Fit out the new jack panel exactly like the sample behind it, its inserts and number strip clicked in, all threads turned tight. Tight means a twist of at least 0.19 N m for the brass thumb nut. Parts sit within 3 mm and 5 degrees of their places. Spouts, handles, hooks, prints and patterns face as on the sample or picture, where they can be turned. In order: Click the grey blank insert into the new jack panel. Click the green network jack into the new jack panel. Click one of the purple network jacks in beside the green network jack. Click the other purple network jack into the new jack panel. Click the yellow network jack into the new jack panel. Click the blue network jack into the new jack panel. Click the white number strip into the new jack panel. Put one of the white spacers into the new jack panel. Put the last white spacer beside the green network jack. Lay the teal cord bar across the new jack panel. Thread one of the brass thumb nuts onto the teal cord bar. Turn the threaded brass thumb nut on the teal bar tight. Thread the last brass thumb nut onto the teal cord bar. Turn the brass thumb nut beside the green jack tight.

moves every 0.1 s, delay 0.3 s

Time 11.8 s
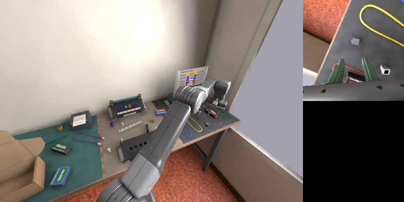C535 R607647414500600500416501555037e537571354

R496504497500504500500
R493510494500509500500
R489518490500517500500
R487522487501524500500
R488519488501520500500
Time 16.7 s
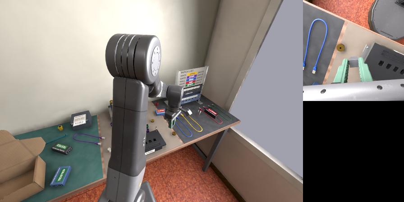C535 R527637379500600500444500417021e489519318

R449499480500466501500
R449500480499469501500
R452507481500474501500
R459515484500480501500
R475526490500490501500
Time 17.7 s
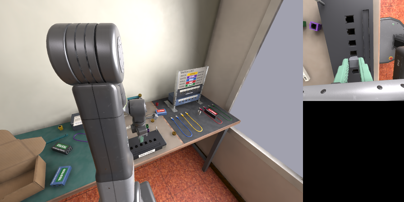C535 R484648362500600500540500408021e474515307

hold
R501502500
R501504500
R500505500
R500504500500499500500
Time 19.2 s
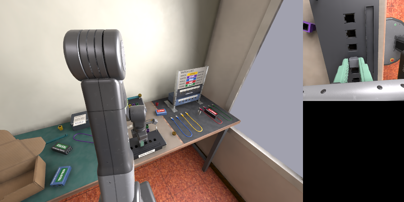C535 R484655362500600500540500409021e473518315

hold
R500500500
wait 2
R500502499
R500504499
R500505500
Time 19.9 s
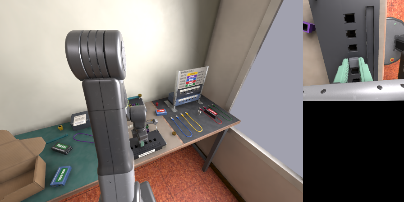C535 R484656362500600500540500408021e473518316

R500505500
R500505500
hold
hold
R500502500
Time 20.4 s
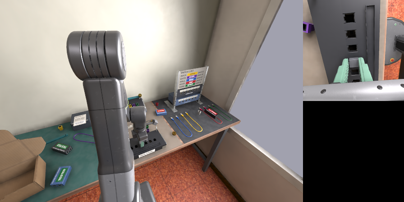C535 R484657362500600500540500409021e473518317

R500500500500500500511
R500499500
hold
hold
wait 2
R500495499
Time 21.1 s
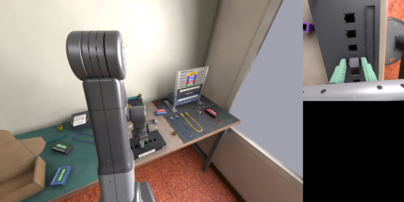C535 R484657362500600500540500409032e473518317

R500490498
R500487498
R500488499
R500493499
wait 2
R500500500500500500468
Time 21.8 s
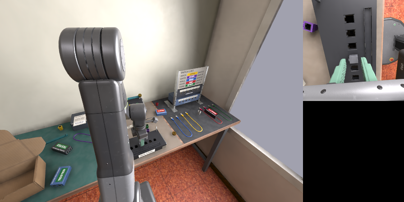C535 R484652362500600500540500409032e473516311

hold
hold
hold
hold
hold
hold
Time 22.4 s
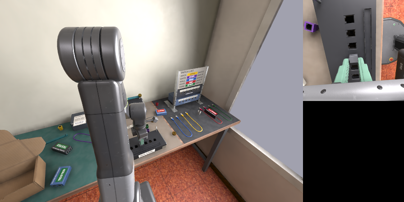C535 R484652362500600500540500409009e473516311

hold
R500502499
R500505499
R499506500
R499506500
R500506499
R500506499
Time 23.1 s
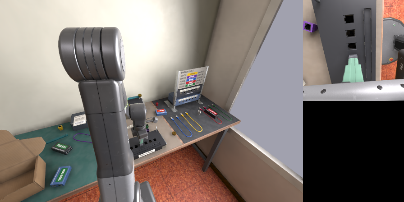C535 R484653362500600500540500409000e473517312

hold
hold
R500504500
R500506499
hold
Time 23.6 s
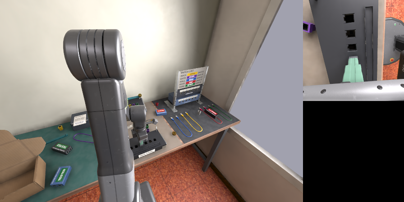C535 R484655362500600500540500409000e473517315

hold
R500508499
R500510499
hold
hold
R500512499
R500514499
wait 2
R500509499
R500501499
R500487500
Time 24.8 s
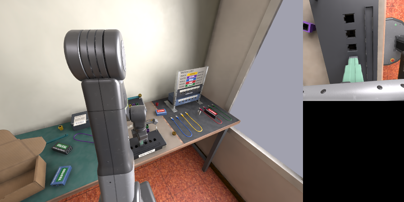C535 R484655362500600501540501409000e473518316

R500471502500501500510
R501465513500508500508
R503469525500517500513
R503482534500526500500
R503495536500532500509
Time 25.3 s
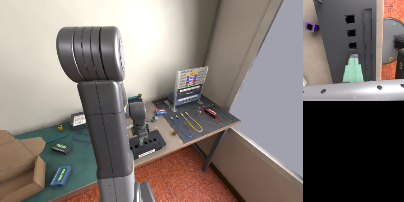C535 R484649362500600500540500408000e474516308

R503500535500534500500
R504500533500535500506
R504500533500535500500
R503500533500535500507
R503500535501535500500
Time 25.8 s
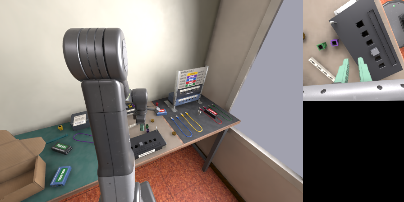C535 R485641379500600500491500400019e474517314

R504501536501533500505
R504507533500526500500
R502514526500518500500
R501515514500510500500
R500512503
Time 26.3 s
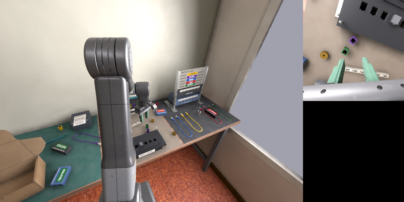C535 R488641399500600500432500427037e475523328

R500506498
R499502498
hold
hold
R501502498501493499500
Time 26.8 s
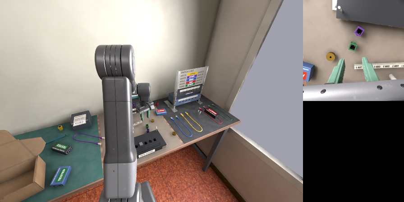C535 R488647406499600500420499440037e475528337

R502504496501485499500
R502507495500475500500
R503508495500466500497
R503508495500462500500
R503508494500461500500
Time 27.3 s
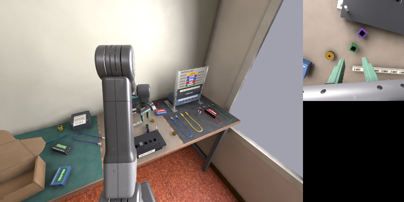C535 R489649405500600500431500428037e475528337

R503508494500462500500
R503508495500464500500
R503507495500471500500
R502506496500481500500
R501503497501491500500
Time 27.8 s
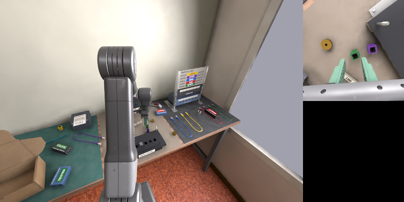C535 R490654403500600500495500400034e475530339

hold
R500499499500500500500
hold
hold
R500503499
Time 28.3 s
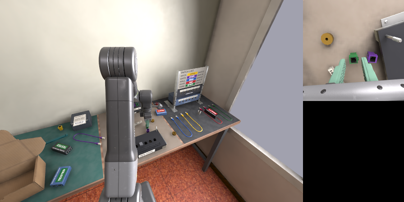C535 R491656402500600500520500402034e476530340

R500507499
R500509499
R500508499
R500505499
hold
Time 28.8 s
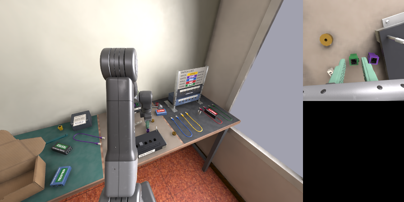C535 R491659402500600500519500402034e476531342

hold
R499499498500500500466
hold
R500499499
hold
hold
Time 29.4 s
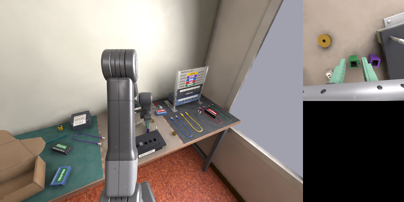C535 R491661402500600500519500402034e476532343

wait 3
R500493499
R500484499
R499470499
R500459498
R502456492500502500500
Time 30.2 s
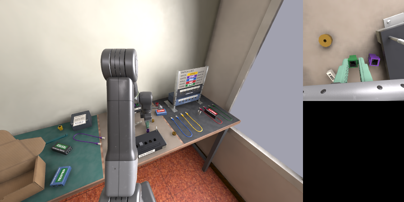C535 R491659402500600500519500402021e476532342

R505459486500507500500
R505472485500520500500
R504486487500532500500
R504494488500537500500
R505496488500538500500
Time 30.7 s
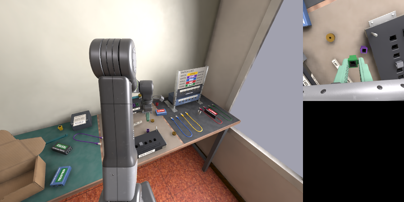C535 R493638399500600501510501401021e477523329

R505497488500538500500
R504498487499538500500
R504499487499538500500
R504499487500538500500
R504499487500538500500
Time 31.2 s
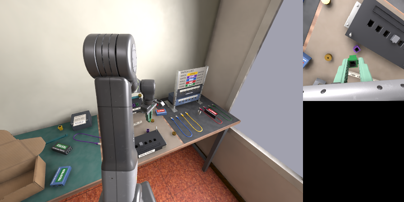C535 R496635392500600500443500418021e478520322

R504499488500538500500
R505500488500538500500
R505499488500538500500
R504499487500538500500
R504500487500538499500
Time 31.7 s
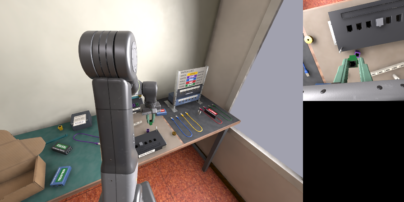C535 R498635386500600500403500476021e478518317

R505500487500539499500
R505499487500539500500
R505500486500538500500
R505502485500537500500
R505506485500535500500
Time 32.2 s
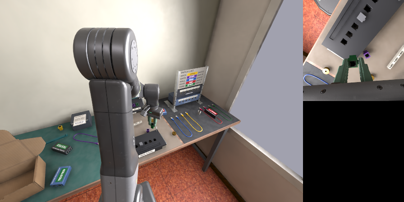C535 R501635379501600500412500548021e479517312

R505512485500531500500
R504524489500518500500
R502533494500506500500
R500529498
R500518499
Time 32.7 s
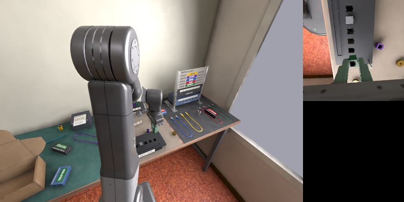C535 R504639372500600500458500591021e480516310

R500508499
hold
R499500499
hold
hold
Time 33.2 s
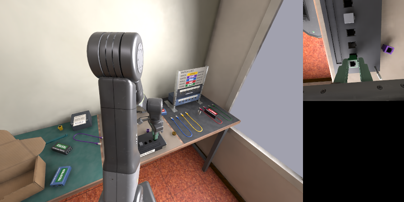C535 R504651371500600500460500592021e481519319

hold
R499501499
R499503499
R499504499
R500504500
R500503500
R500501501
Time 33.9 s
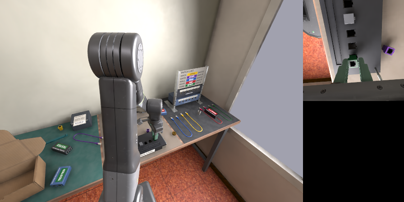C535 R504652371500600500460500591021e481519319

R499501500
R498501499
R498501498
R499501497
R501501498
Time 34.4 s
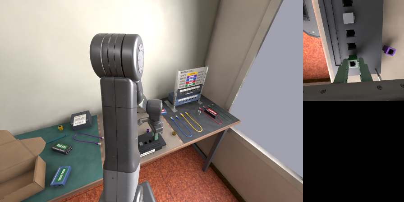C535 R504653371500600500460501591021e482520321

hold
R501501500
R500501501
R499501500
hold
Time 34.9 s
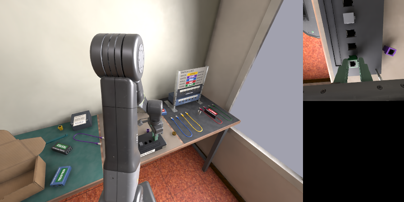C535 R504653371500600500460500591021e482520321

hold
hold
R500500499
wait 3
R500503499
R500506499
R500508499
